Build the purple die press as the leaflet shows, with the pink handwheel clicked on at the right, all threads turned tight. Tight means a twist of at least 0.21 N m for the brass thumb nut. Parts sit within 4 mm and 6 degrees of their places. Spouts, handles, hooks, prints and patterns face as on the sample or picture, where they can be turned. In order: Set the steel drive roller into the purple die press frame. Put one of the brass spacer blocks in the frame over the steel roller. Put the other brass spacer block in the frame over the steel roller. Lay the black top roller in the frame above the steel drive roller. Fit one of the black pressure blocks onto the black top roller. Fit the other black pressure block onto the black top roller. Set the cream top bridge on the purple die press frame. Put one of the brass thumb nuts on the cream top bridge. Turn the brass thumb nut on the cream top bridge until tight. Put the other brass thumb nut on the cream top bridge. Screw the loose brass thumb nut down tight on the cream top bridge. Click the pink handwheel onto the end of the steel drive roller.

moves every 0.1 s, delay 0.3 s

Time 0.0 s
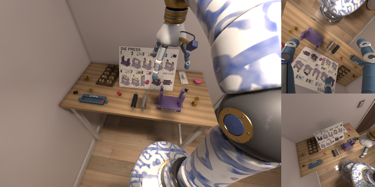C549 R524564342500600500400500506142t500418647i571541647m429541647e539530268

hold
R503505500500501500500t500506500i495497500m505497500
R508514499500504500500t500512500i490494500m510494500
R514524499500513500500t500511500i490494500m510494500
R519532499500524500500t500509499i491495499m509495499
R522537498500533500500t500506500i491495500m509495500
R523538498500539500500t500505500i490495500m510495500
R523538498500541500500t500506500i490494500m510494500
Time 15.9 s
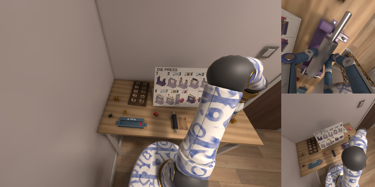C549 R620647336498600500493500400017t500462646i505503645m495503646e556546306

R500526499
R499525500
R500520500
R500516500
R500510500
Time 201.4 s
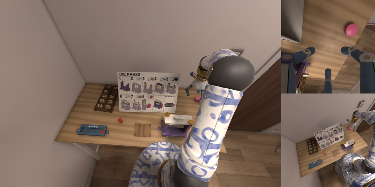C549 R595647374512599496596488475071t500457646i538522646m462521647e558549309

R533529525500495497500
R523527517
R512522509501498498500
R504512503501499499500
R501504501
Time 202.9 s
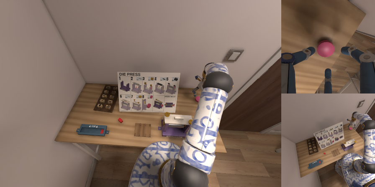C549 R618669391517599497597483485071t500457646i538522646m462521647e572575327

R500507500
R500502500
hold
hold
R500499500501500499500
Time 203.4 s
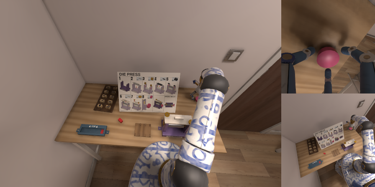C549 R618679391517599497597483485071t500457646i538522646m462521647e572580329

Rt500502500i498499500m503499500
R500500499t500504500i496498500m505498500
Rt500504500
Rt500504500i496498500m505497500
R500499500t500504500i496498500m504497500
Rt500504500i496498500m505497500
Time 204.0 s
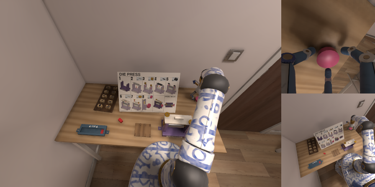C549 R618680391518598498597482485067t500458646i536521647m464521647e572579329

Rt500504500i496497500m505497500
Rt500504500i496497500m505497500
Rt500504500i500499500m501500500
Rt500511497i485492495m515491494
Rt500523491i470483485m530482484
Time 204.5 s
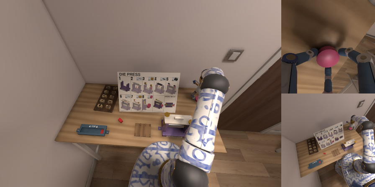C549 R618679390518598498597482485054t500465646i531518647m471517647e572579329

Rt500532484i460477474m539476473
Ri461478475m538477474
Ri462479476
hold
hold
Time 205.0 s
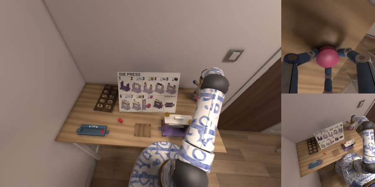C549 R618680390518598498597482485048t500467646i529516646m473516646e572579329

R500492499
R498484495500500501500
R493481482501498507500
R489483468501496513500
R488487460502494522500
R487491459504492530500
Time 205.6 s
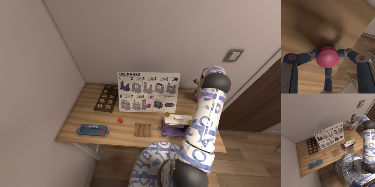C549 R618675389516599498598484485047t500468645i528517646m474516646e572577328

R488492459506491534500e549498459
R488493459507490534500e548507461
R487494459508491534500e544515464
R487496459509491534500e541521467
R487496460510492534500e539527469
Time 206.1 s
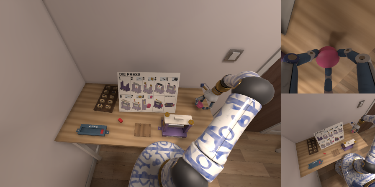C549 R610670368470595504595530499047t500468645i528517646m474516646e587566310

R486497460511493534500e536532469
R486498459512494533500e534537470
R486499459512494533500
R486501460512495532500
R487503463511497529500
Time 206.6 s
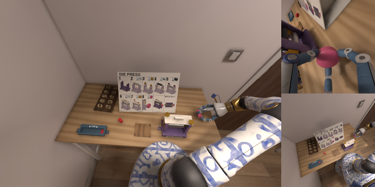C549 R601667347421561510561576521047t500468645i528517646m474516646e608577293

R489504470509498522500
R492505479505499513500
R495504490
R498501497500500502500
hold
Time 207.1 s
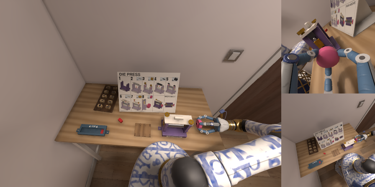C549 R594667329402517512521590539047t500468645i528517646m474516646e620596280

R500500500
hold
hold
R500500500
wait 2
R495502499500499499500
R490503499
R488502499500500499500
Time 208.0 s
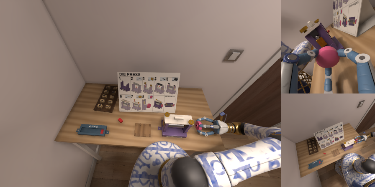C549 R593668327401512512516590541047t500468645i528517646m474516646e621598278

R488501500
R488500500
R489500501
R491500501
R493500500
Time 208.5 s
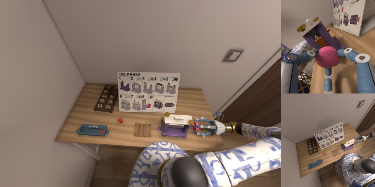C549 R589669326402513512517590541047t500468645i528517646m474516646e621596278

R496500500
hold
hold
R496500500
R493500501
